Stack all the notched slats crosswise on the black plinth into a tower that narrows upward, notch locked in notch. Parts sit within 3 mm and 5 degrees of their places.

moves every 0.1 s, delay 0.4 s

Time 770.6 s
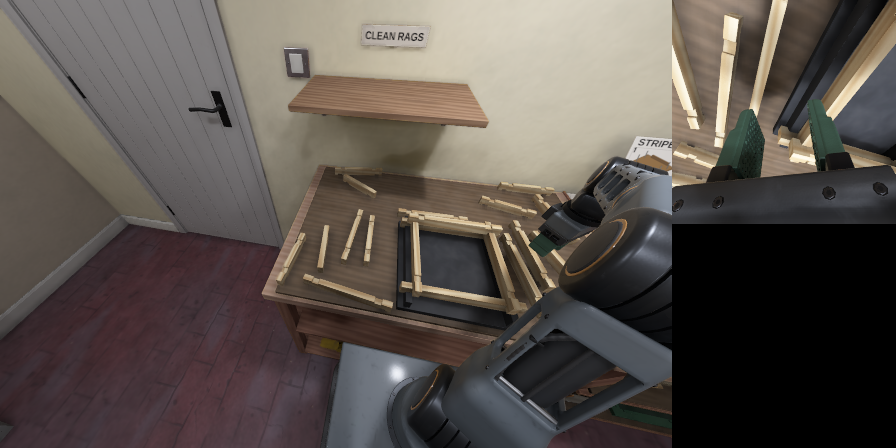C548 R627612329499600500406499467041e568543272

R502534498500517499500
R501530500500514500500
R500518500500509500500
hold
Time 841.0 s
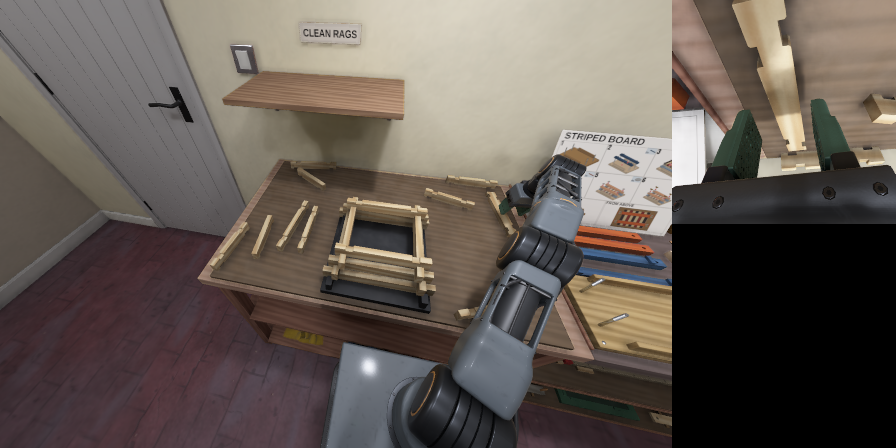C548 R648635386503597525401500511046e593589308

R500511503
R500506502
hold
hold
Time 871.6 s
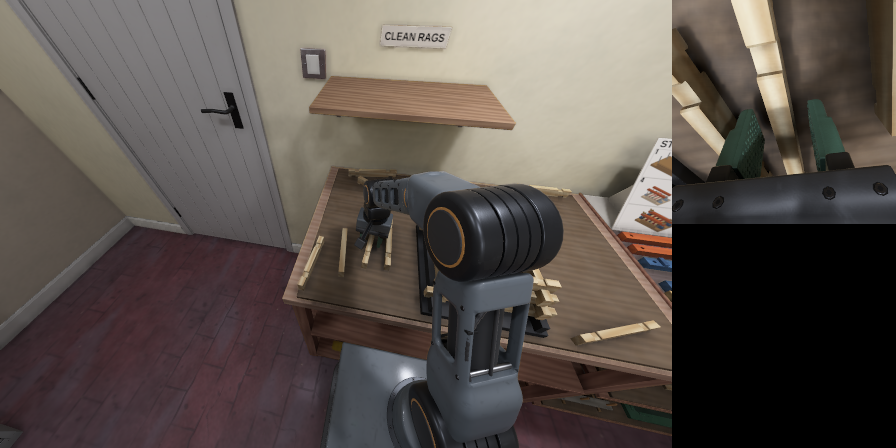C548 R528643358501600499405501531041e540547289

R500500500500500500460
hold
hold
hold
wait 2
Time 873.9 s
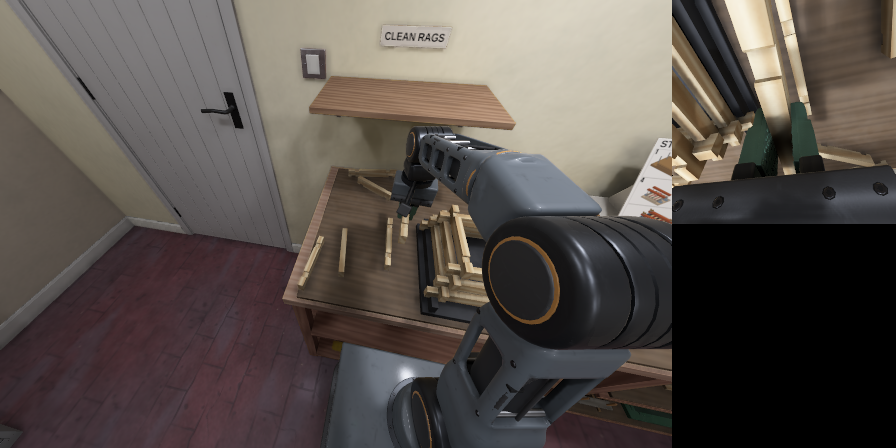C548 R548606352500600500404500528015e546539271

R553491480
R553492478500498499500
R552492478
R552492478499498499500
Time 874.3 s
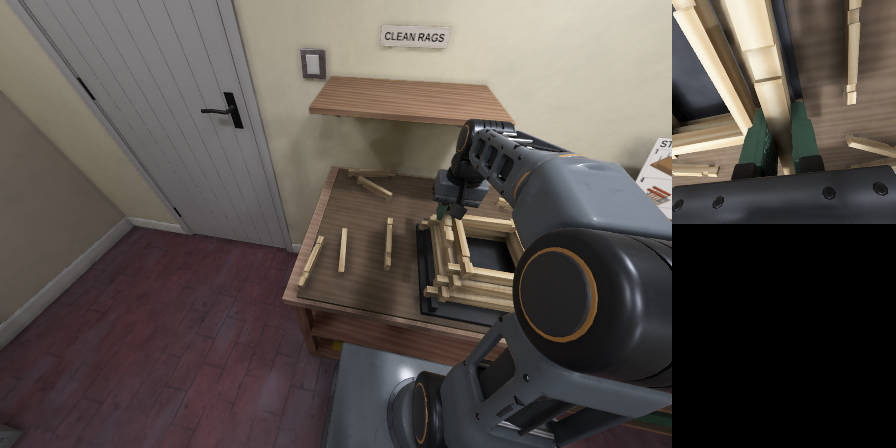C548 R570600345500600500403500525015e549538265

R553493477
R552496477500498500500
R546505479
R538516484
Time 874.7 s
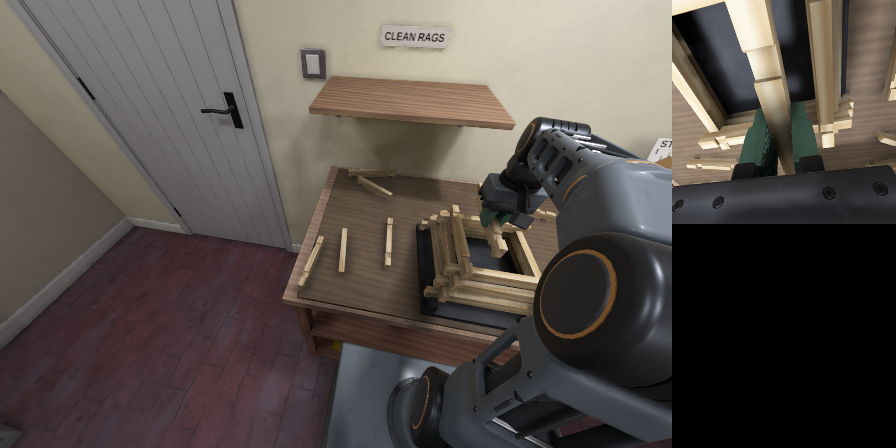C548 R591596336500600500403500523015e552538262

R524526491499500499500
R511528496
R502518499
R500507500
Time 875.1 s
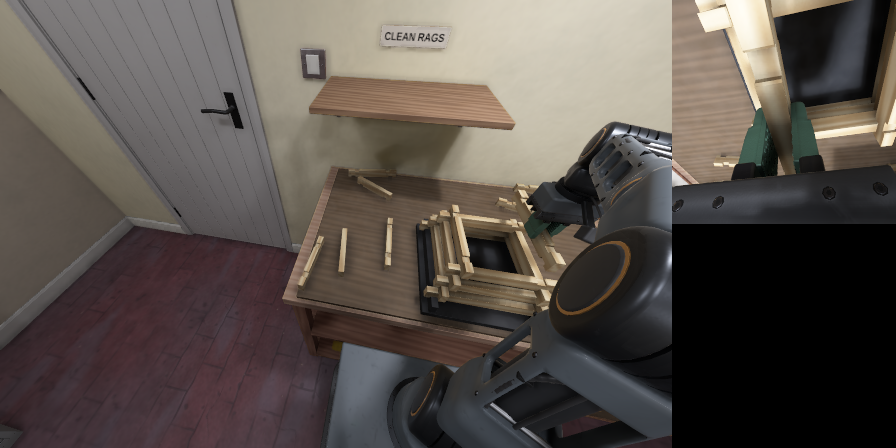C548 R611596327500600500402500521015e556538263

R500501500
hold
R500501500
R500506500
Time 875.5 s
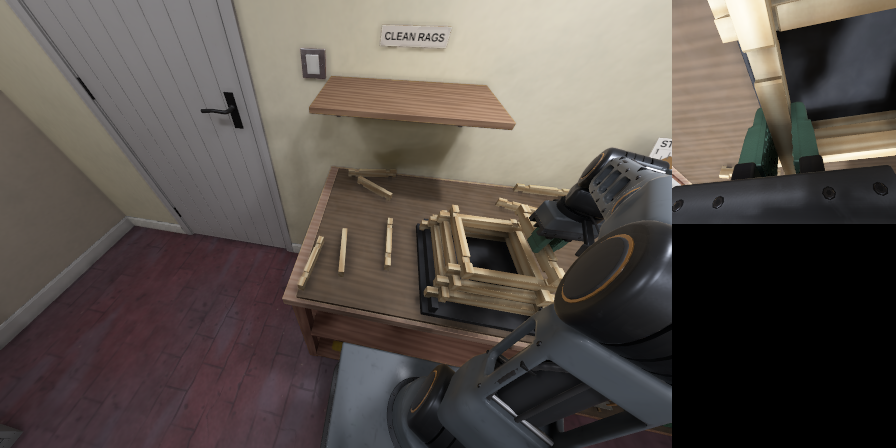C548 R615605325500600499402501521015e559539265

R500513501
R501515501
R500513500
R500511499
R500508500
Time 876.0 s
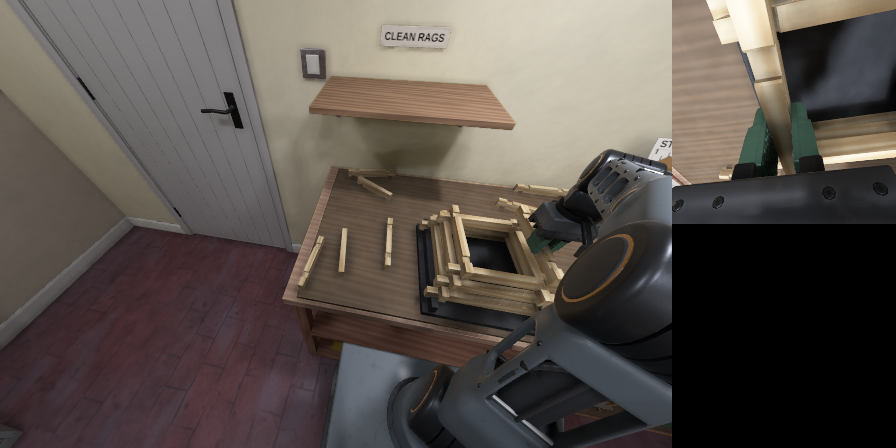C548 R615606325501600499402501521015e559539265

hold
R500501500
hold
hold
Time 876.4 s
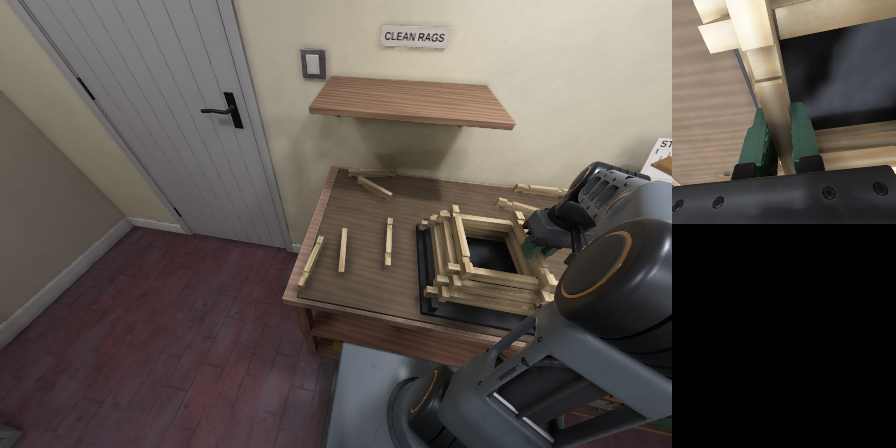C548 R616612325500600499402501521015e560539266

R500500500500500500526
hold
hold
hold
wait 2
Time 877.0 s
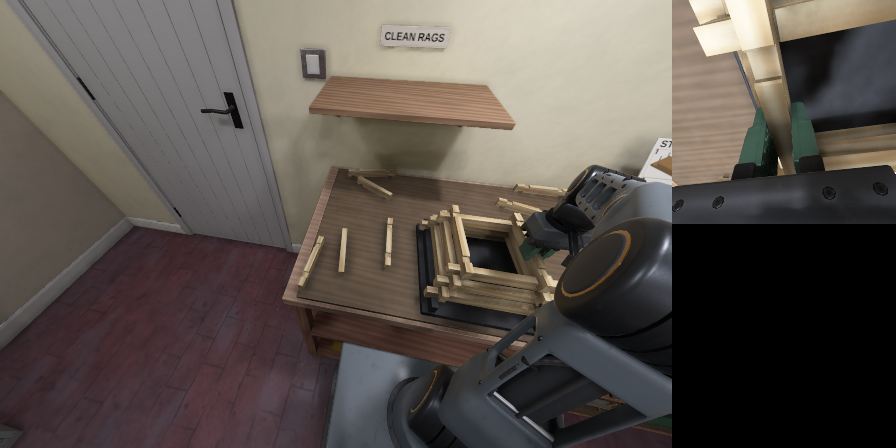C548 R616613325501600499402501521015e561539266

hold
hold
R500493500500502500500
R500480499500505500500
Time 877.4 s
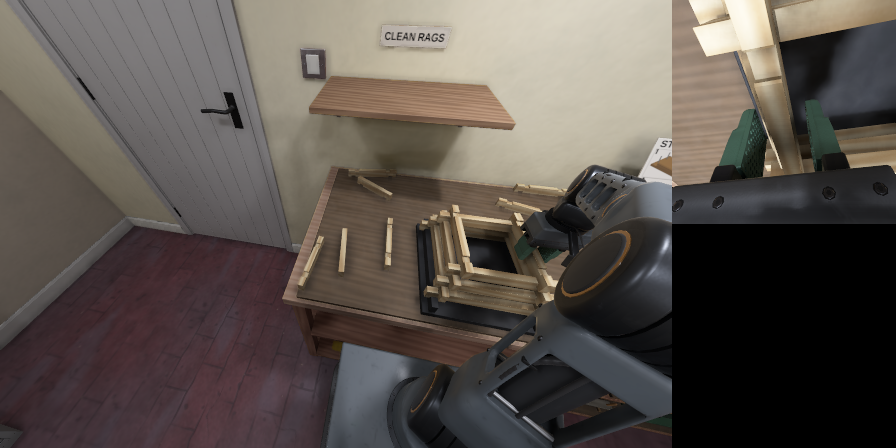C548 R616613325501600499402501521041e561539266

R502468498500509500500
R506461496500514500500
R514467491500517500500
R523481484500519500500
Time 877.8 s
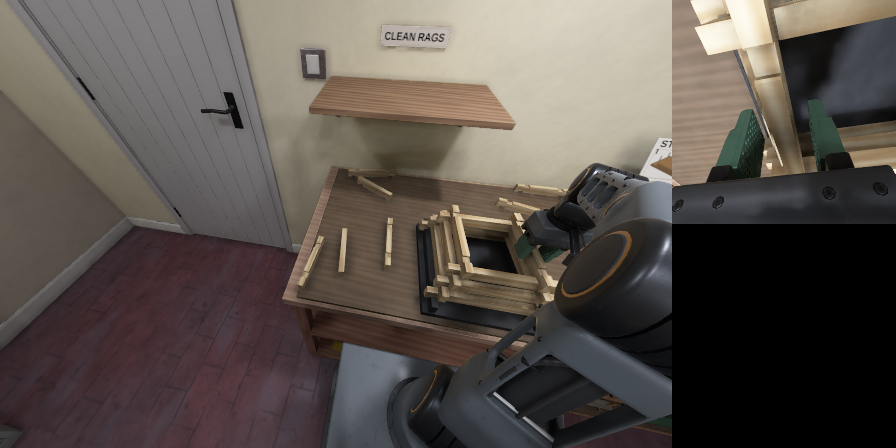C548 R616611325500600499403501523041e560539266

R528500480500519501500
R530515479500519501500
R530524479500518500500
R530526479500518499500
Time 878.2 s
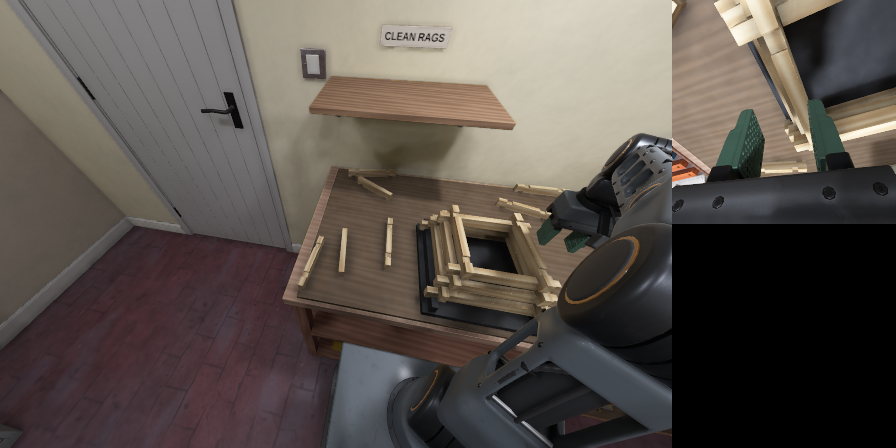C548 R620597323501600499409501542041e559539264

R530527479500519499500
R529526480500519500500
R530527480500519500500
R530527479500518500500
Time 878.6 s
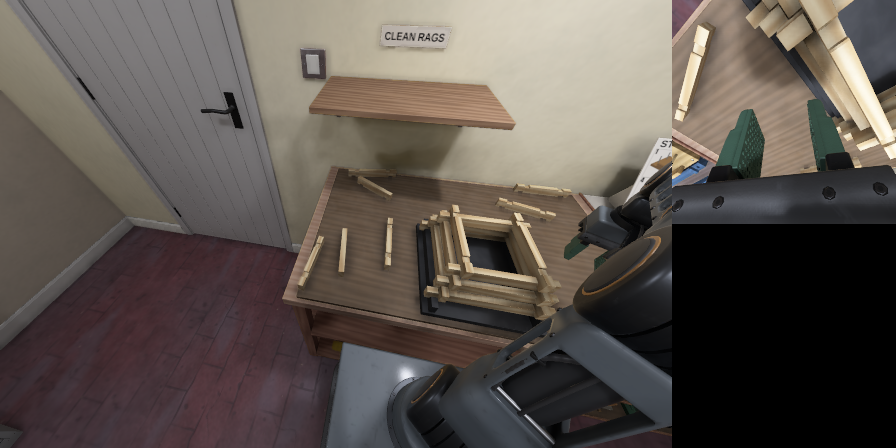C548 R632603314500600499424500565041e564540265

R529526479500518500500
R529526479500518499500
R529526480500519499500
R530527479500519500500
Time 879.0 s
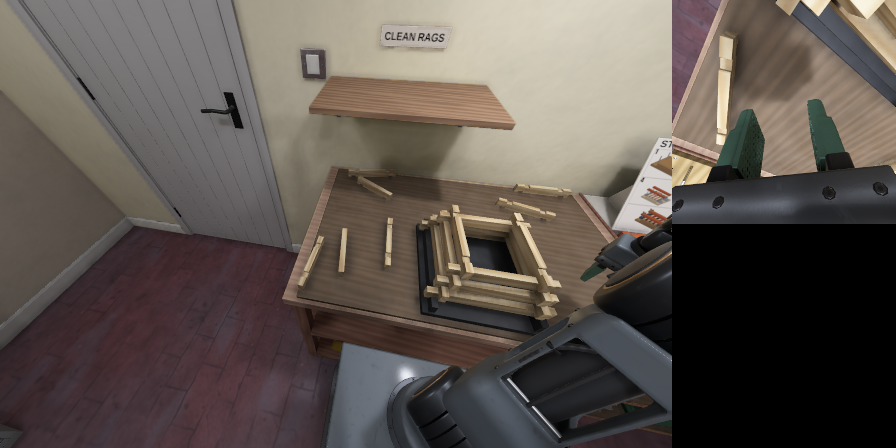C548 R644615305499600500445500583041e572543266

R528525480500517500500
R524522483499513500500
R517516489499508499500
R508508495
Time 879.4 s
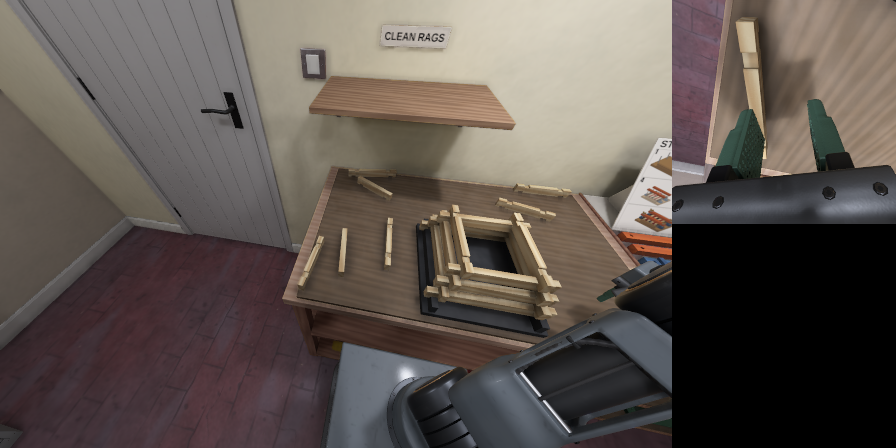C548 R657626297500600500469500595041e582547266

R502501499
hold
R500500500
R499504500
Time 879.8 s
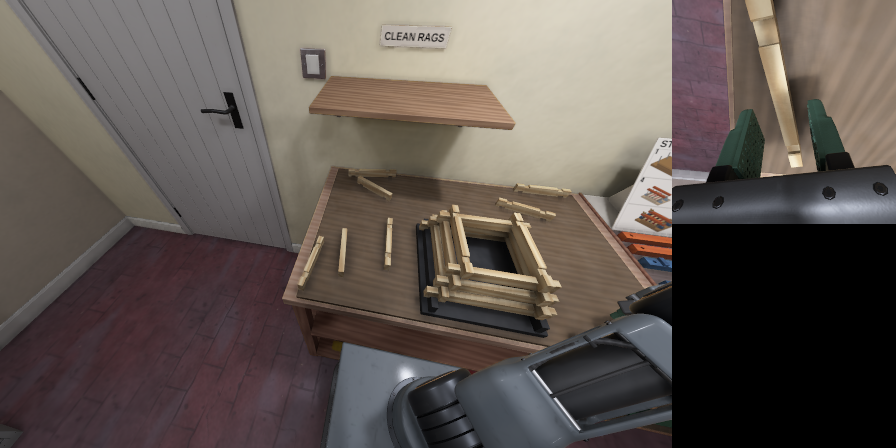C548 R665634290499600499485501599041e591553266

R499512500
R500518500
R500519500
R500517500
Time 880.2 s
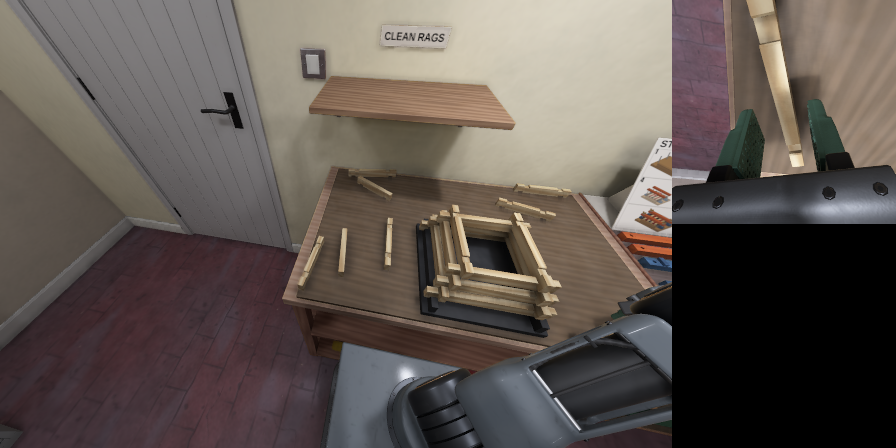C548 R666634290500600499485501599041e592553266

R500514500
R500509500
R500504500
hold
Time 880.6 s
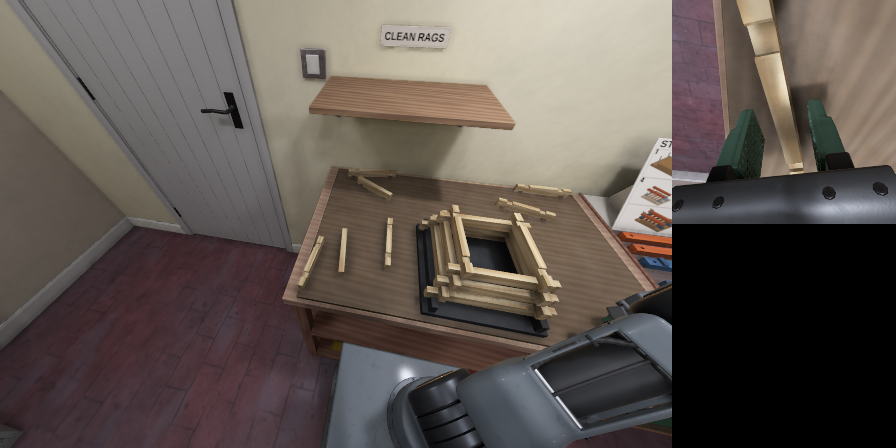C548 R665641290500600499485501599041e593554267

hold
hold
R500500500500500500460
hold
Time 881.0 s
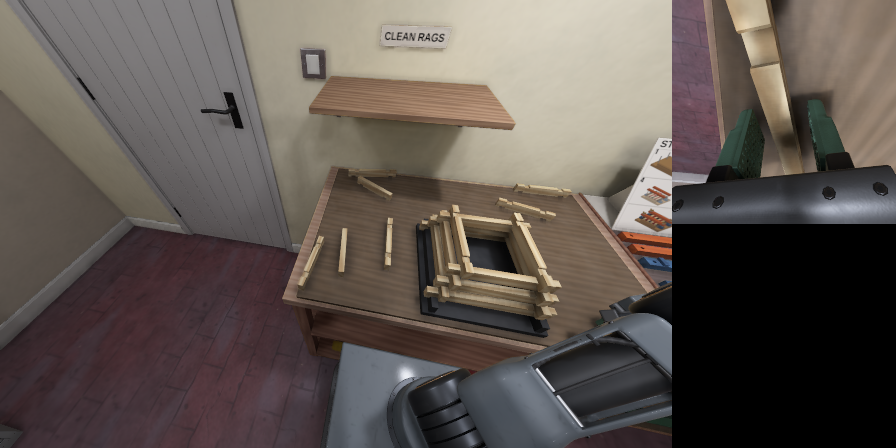C548 R665644290500600499485501599041e595555267

hold
hold
hold
hold
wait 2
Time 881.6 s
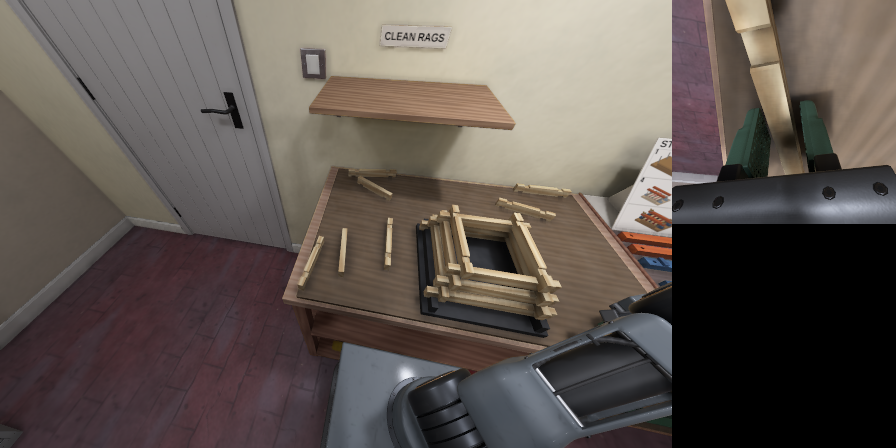C548 R665644290500600499485501599025e595555267

R500492500
R499480500
R499466501500501500500
R498456502500502500500
R496449504500503501500
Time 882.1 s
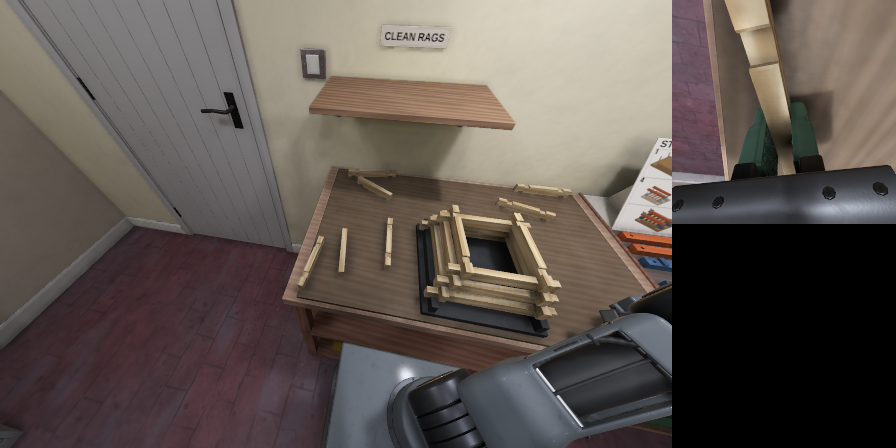C548 R665644290500600499485501599015e595555267

R493447506500504501500
R489449511500505500500
R484451515500505500500
R476459521500505500500
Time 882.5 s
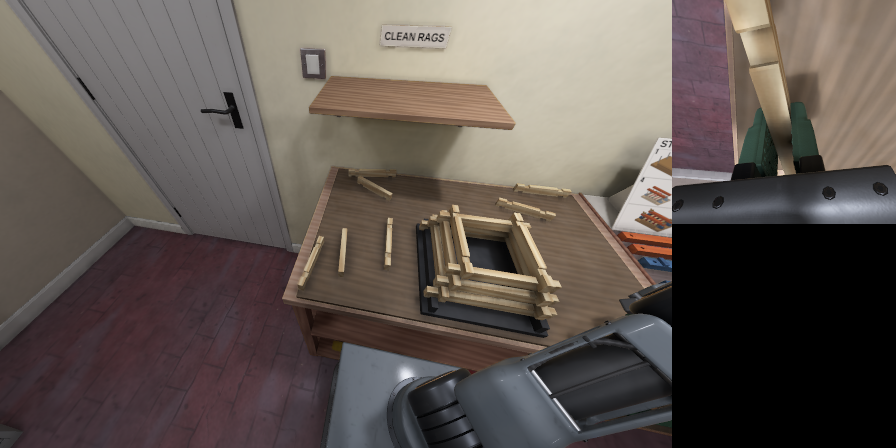C548 R665629291500600499487501599015e591552266

R470471528500505500500
R464481534500505501500
R462486536500505501500
R461489536501505500500
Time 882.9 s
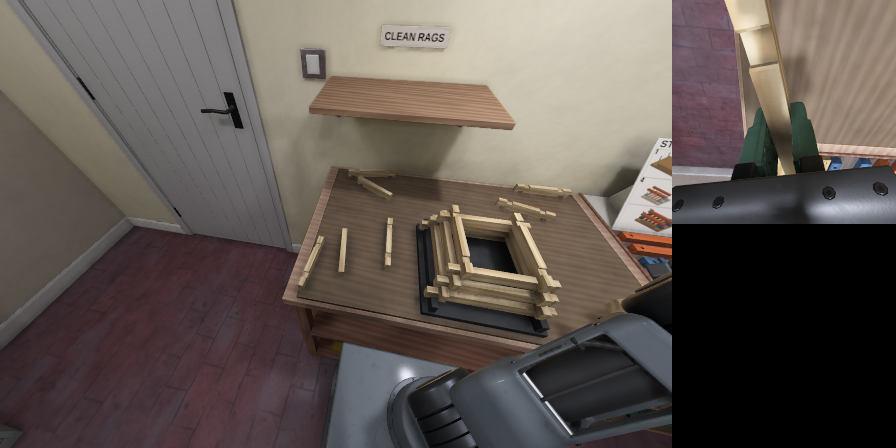C548 R660608296500600499494501600015e583547265

R461490537501505500500
R460492537500505500500
R461494537500505501500
R461496537501505501500
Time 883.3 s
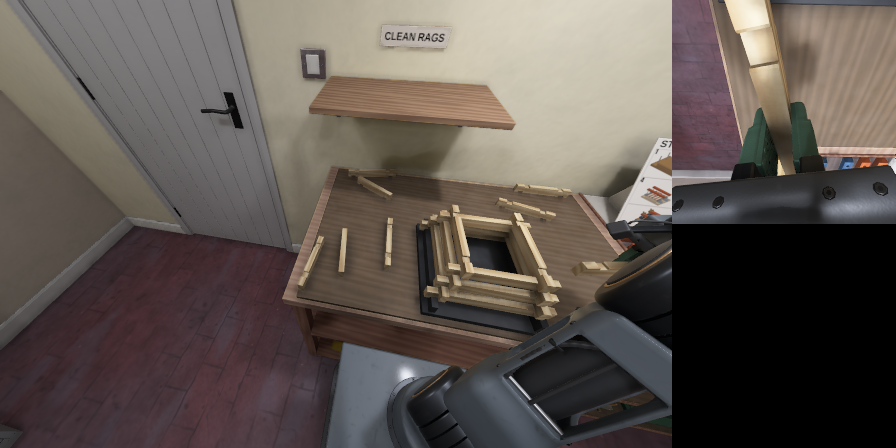C548 R645600310500600499501501600015e574543267

R460497537501505501500
R460498537500505500500
R460498537500505500500
R462499536500505500500
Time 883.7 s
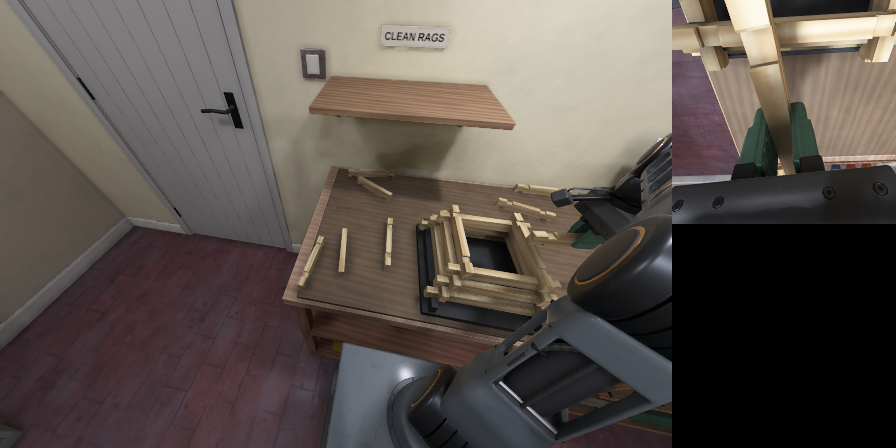C548 R628597325500600499509501600015e567541269

R464499535500505501500
R471504528
R481514518501502500500
R491516508
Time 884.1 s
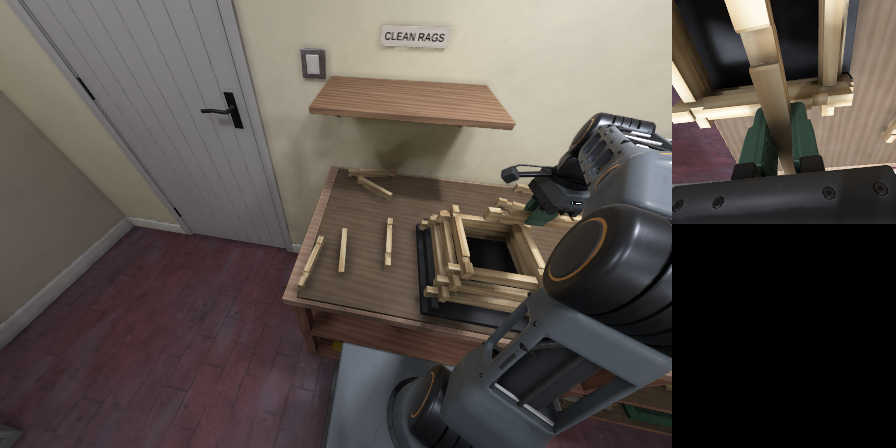C548 R612596340500600499516501599015e563541272

R496509503
hold
hold
hold
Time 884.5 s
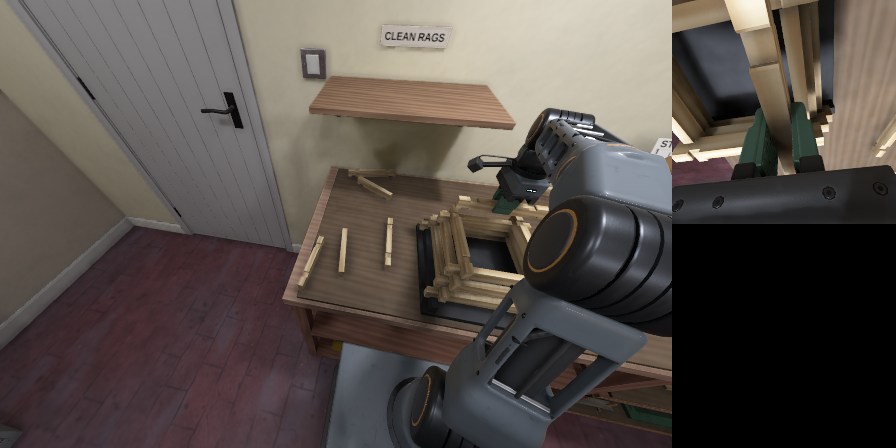C548 R601600350500600500521500598015e561542277

hold
R501506500
R501513500499500500500
R501516500
R500513500
R500510500
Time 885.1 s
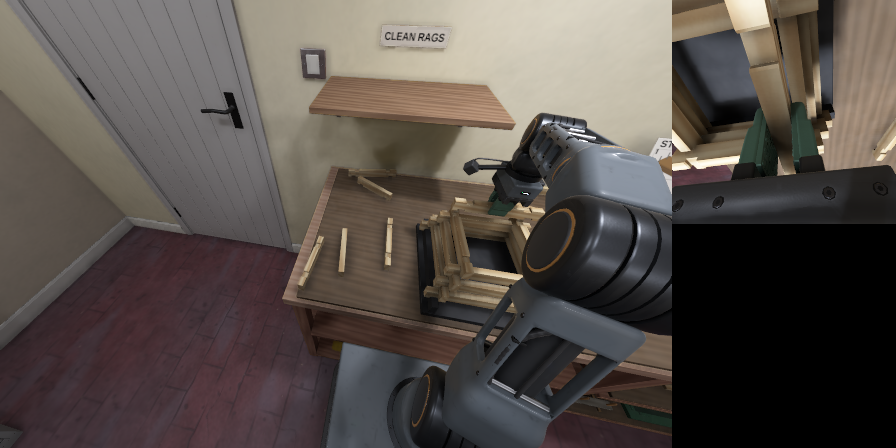C548 R601601351500600500521500598015e561542277

R500508500
R500505500
hold
hold
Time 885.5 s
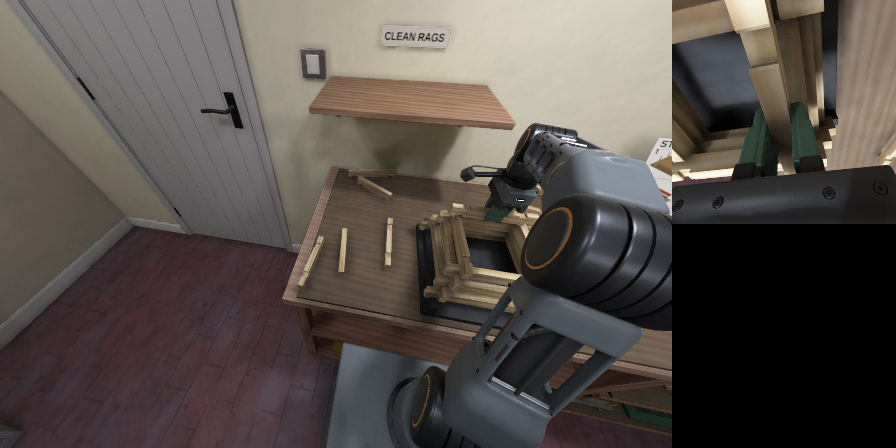C548 R601606351500600499521501598015e561543278

R500500500500500501526
hold
R500500500500500500500
hold
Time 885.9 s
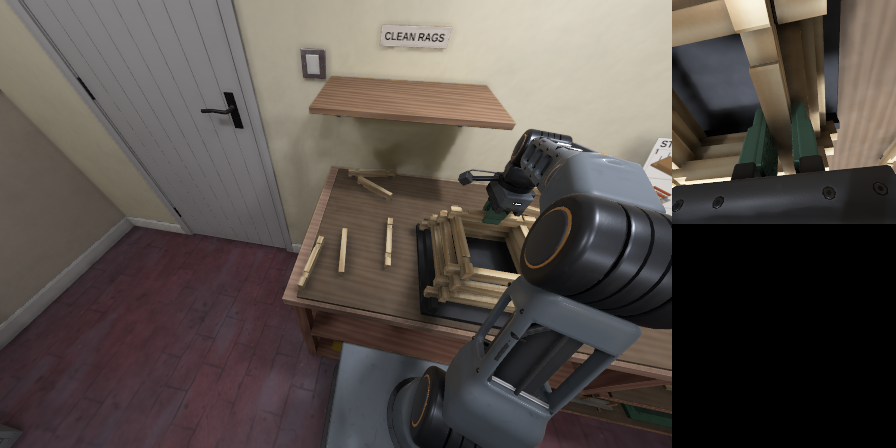C548 R601609351500600499521501598015e561543278

hold
hold
R500498500500499500500
R498488500502494501500
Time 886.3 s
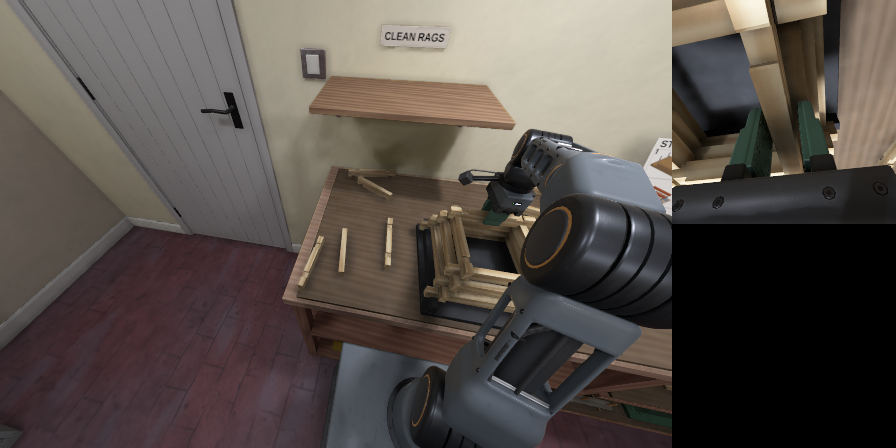C548 R601609351500600499521501598030e561543278

R496477500504488501500
R490473499505484500500
R484477497506482500500
R477485496507481500500
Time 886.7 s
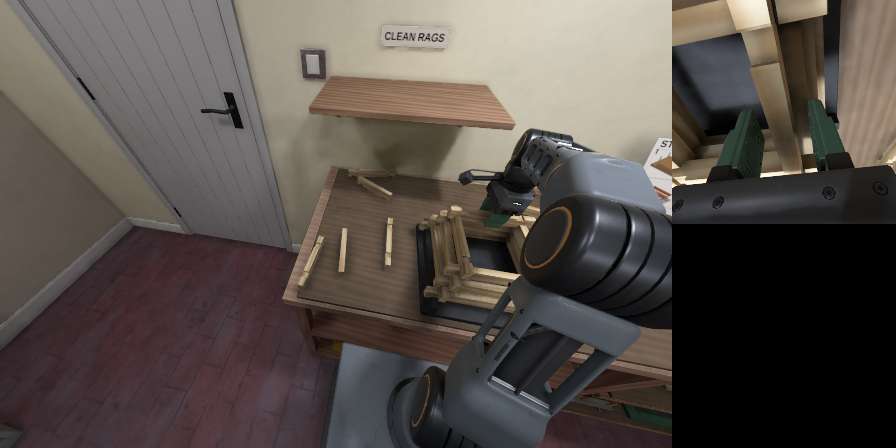C548 R601608351500600499519501598041e561543278

R473493495507482500500
R470499496506482499500
R470502496507482499500
R470503497508482499500
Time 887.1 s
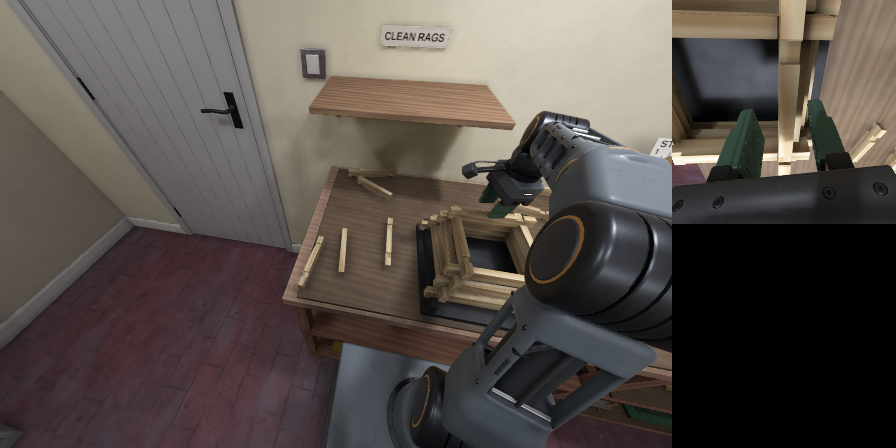C548 R596598350498600507496493600041e558541273

R470503498507483498500
R470503499507483497500
R470503500508483497500
R471504503508483497500
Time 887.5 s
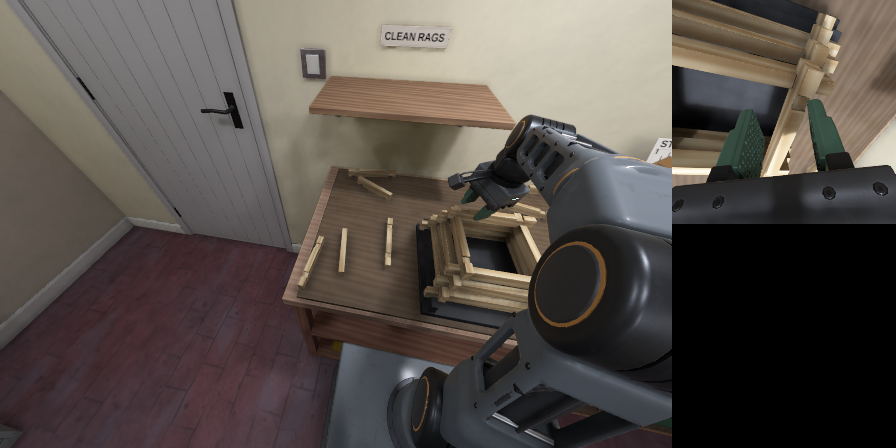C548 R583598348497599517470483594041e552538265

R472506507508483497500
R474508512508483497500
R477509517508483496500
R481511522507483495500
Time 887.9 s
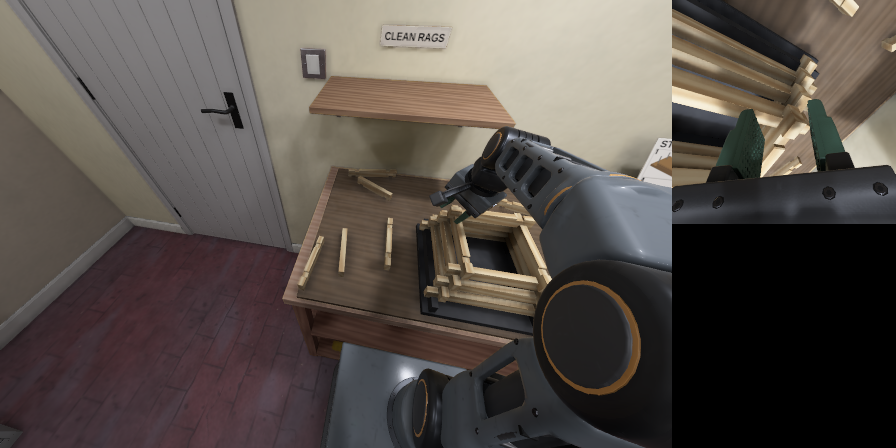C548 R571599348495596527447475581041e548537257

R484513524507483495500
R486513526507483495500
R489512527507483495500
R491512528507483495500
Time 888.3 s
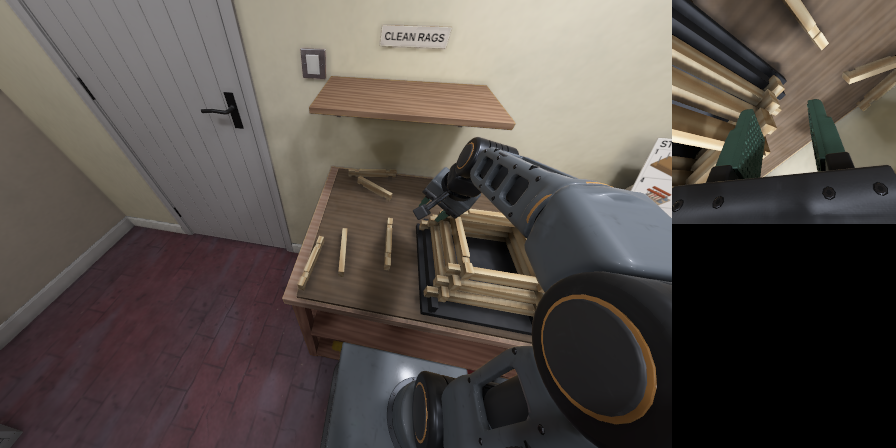C548 R561603354493593536427471562041e547537255

R492513529507483494500
R492513529506483494500
R493513529506483494500
R495513530506483494500
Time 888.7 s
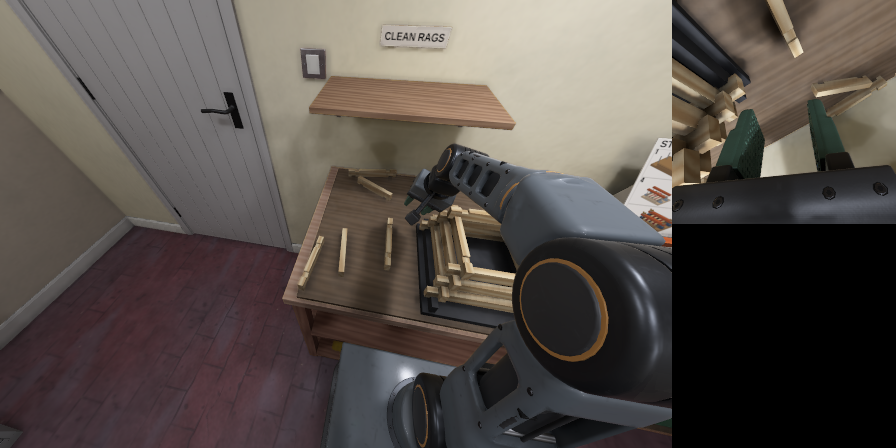C548 R555608365490590542412472539041e548538263

R495514530505483493500
R495514530504482493500
R495513530504482494500
R495514530503482494500
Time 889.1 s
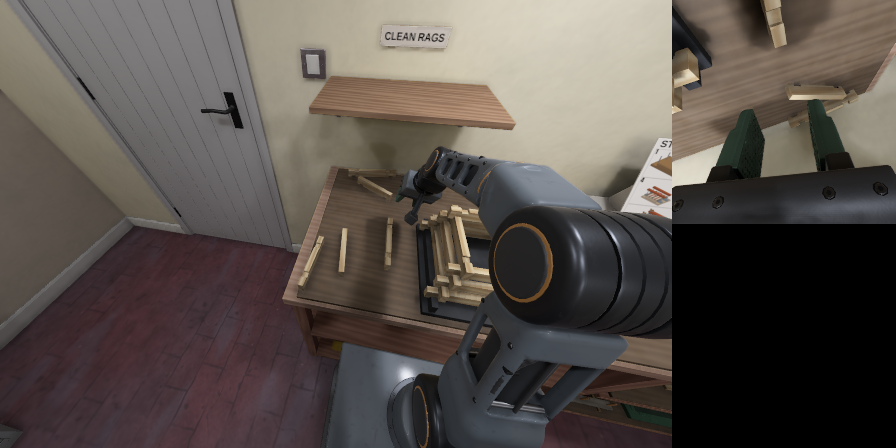C548 R552614377487587547403478514041e549540274

R495514530502482494500
R495514530502482494500
R495514529501482495500
R495514528500482495500
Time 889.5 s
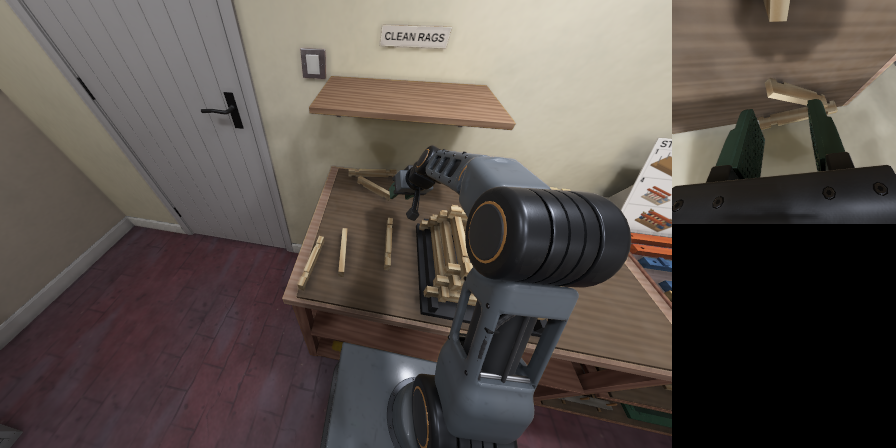C548 R550619390482586548402487487041e550545286

R495514529500482495500
R495514529499482496500
R496514528499481497500
R497514527498482497500
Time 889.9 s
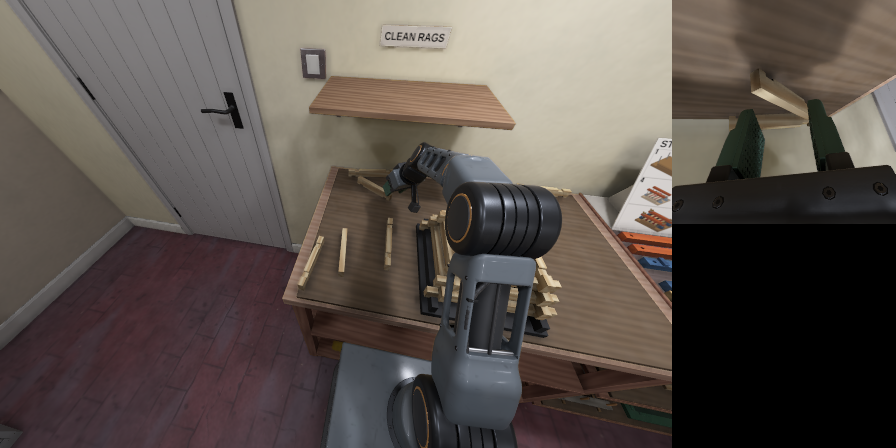C548 R548625402477587544408495462041e551553299

R497513525498485497500
R498508516499490498500
hold
hold
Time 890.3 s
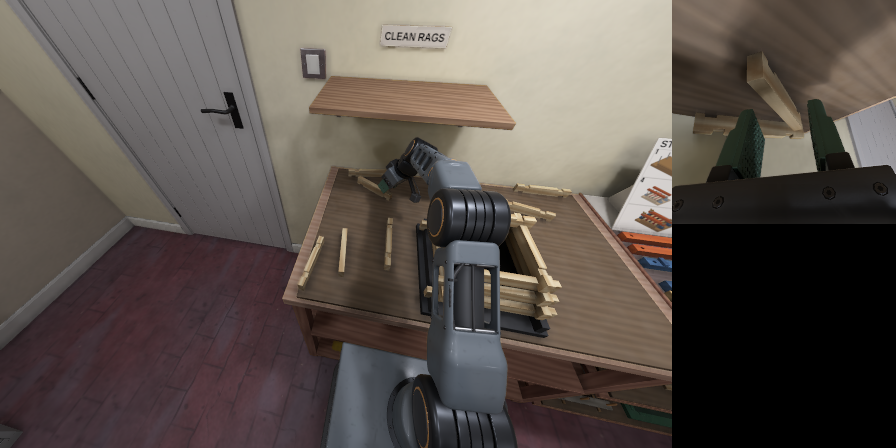C548 R546631414471589535421499438041e552567313

hold
R500508501
R499516501500501501500
R498520502
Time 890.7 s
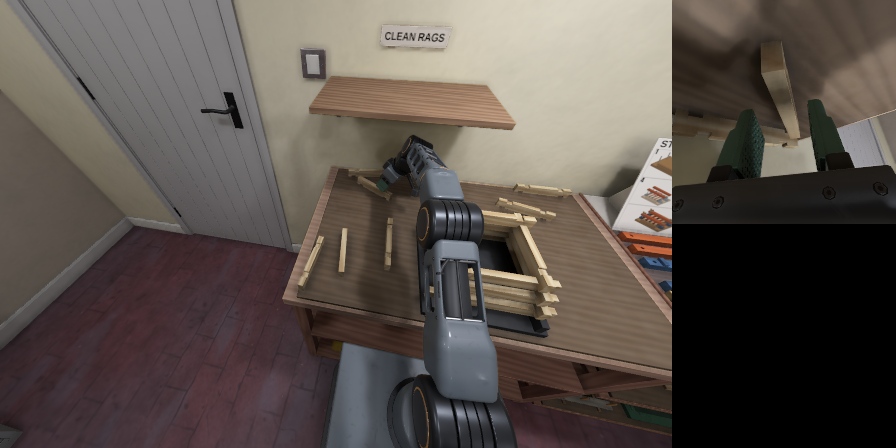C548 R545634420469590530429499429041e553580321

R497516503
R496513504501500500500
R496511504
R497506502
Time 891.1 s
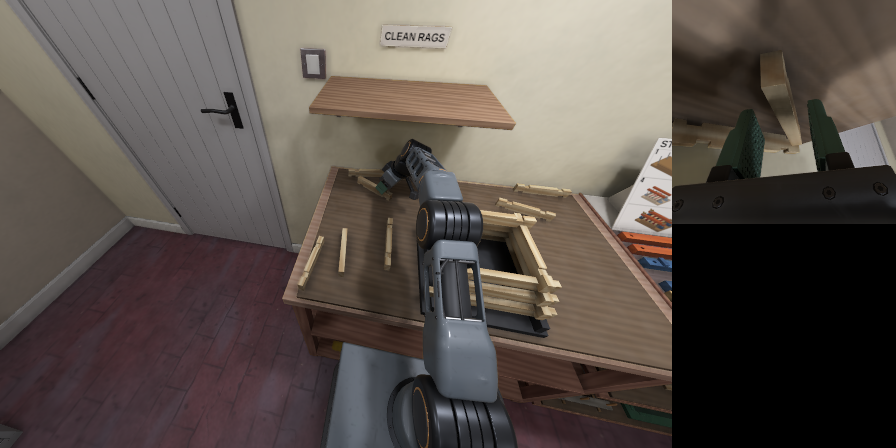C548 R545638420469590530429499430041e553581321

hold
hold
hold
R500500500500500500460
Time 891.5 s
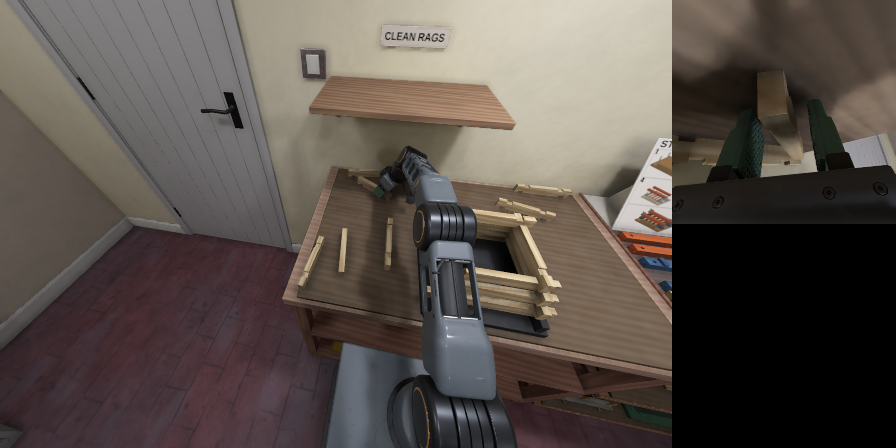C548 R544643421469590531429499430041e553584323

hold
hold
hold
hold
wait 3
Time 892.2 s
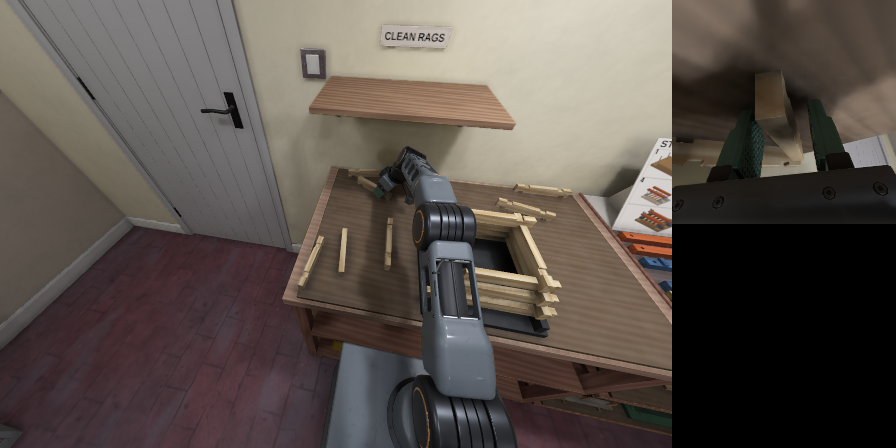C548 R543643421469590531429499430038e552584323

R500498500
R500488499500501500500
R498476495500503500500
R494469485500508500500
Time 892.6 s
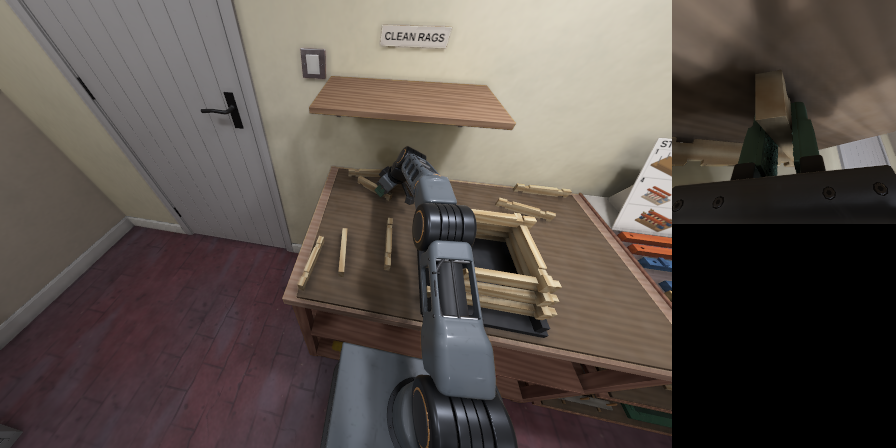C548 R543643421469590531429499430016e552584323

R489471474500513500500
R485481462500516499500
R483492455499517500500
R482498451499517500500
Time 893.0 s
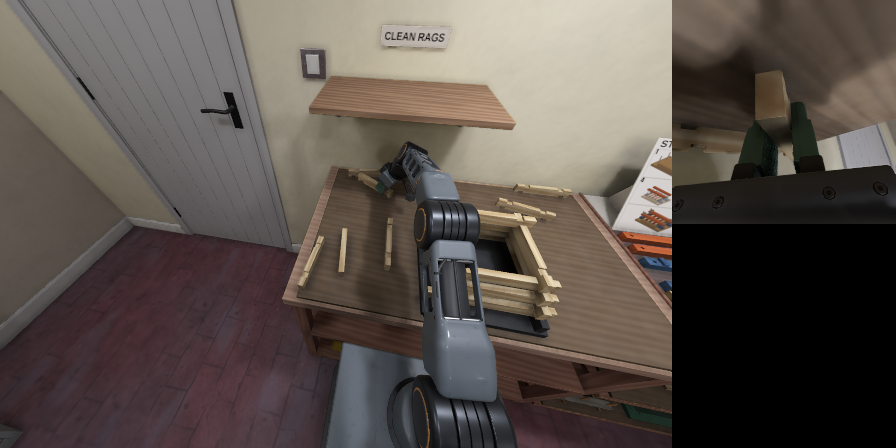C548 R543637420470590532426499432016e552581322

R483499451499518500500
R484498450499518500500
R485498450499517500500
R487498449499518500500
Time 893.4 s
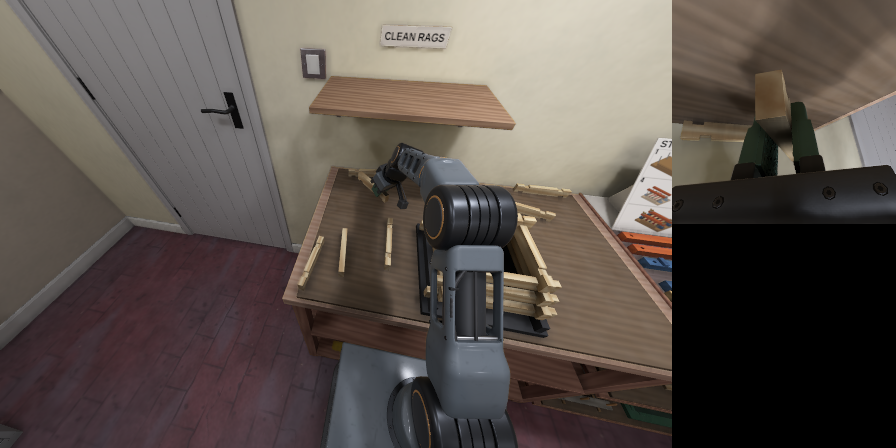C548 R537630404478590538413500451015e548560307

R488498449499518500500
R489498448499518500500
R491499449499517500500
R492499452500517500500
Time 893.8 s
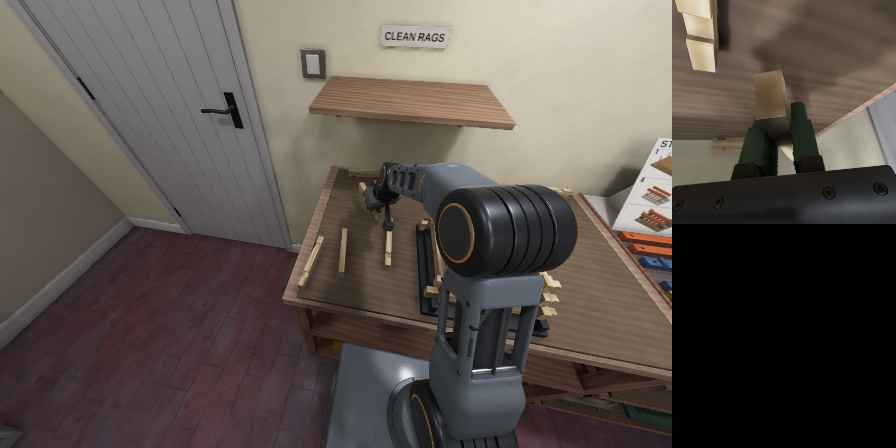C548 R530630383489590542403500475015e543547290

R493501458500515500500
R495509470499512499500
R497516482499508500500
R499513492499504500500
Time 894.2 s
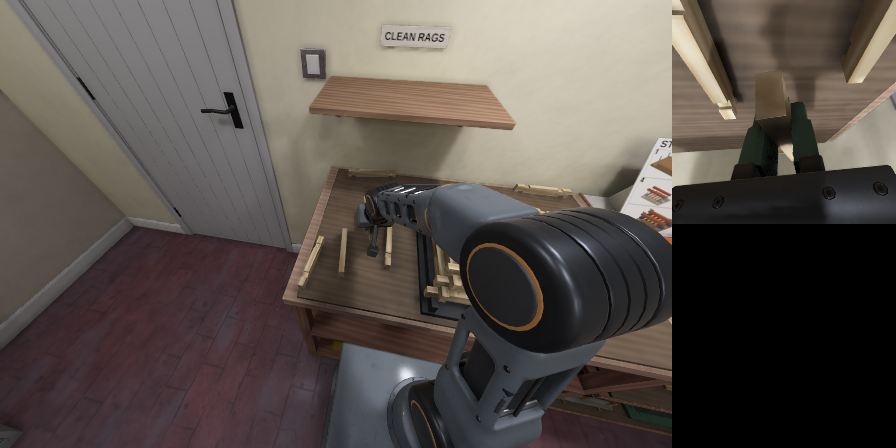C548 R526629361500590544400500500015e542540272

R500505497
hold
hold
R500508501
